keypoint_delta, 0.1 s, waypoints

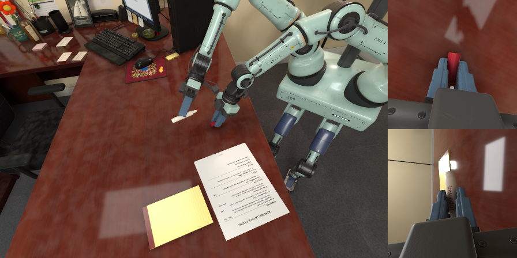R -94 533 473, -37 37 -85, -24 85 48, 15. L 35 632 504, -40 91 -11, -39 -5 92, 17. Camera 654, -8 80 60, 100 10 0

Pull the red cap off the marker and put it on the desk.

R502494494484517514492491501 L497504512511502474499498504
